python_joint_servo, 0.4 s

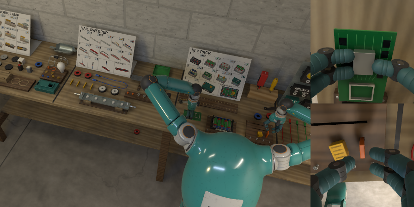R joints 93 90 -67 128 -80 85 -29, 385 -272 93, 0 0 -100, 0 -100 0, 18, tips 0 -18 146, 12 17 147, -12 17 147. L joints 126 82 -109 130 -80 68 71, 378 228 68, 0 0 -100, 100 5 0, 19, tips 0 20 129, 12 -16 130, -12 -16 130. Torso joints 438. Base. Camera -785 262 1485, 64 11 -76, 23 -97 6
right.servo_j([1.625, 1.565, -1.171, 2.234, -1.394, 1.489, -0.514])
right.gripper.move(0.018)
right.move_thumb(0.000, -0.018, 0.146)
right.move_index(0.012, 0.017, 0.147)
right.move_middle(-0.012, 0.017, 0.147)
left.servo_j([2.192, 1.429, -1.896, 2.275, -1.391, 1.190, 1.236])
left.gripper.move(0.019)
left.move_thumb(0.000, 0.020, 0.129)
left.move_index(0.012, -0.016, 0.130)
left.move_middle(-0.012, -0.016, 0.130)
torso.move(0.438)
base.move(0.000, 0.000, 0.000)

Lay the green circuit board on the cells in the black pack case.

right.move_middle(-0.012, 0.017, 0.146)
left.servo_j([2.218, 1.398, -1.860, 2.245, -1.339, 1.222, 1.195])
left.gripper.move(0.004)
left.move_thumb(0.000, 0.013, 0.126)
left.move_index(0.012, -0.011, 0.128)
left.move_middle(-0.012, -0.011, 0.128)
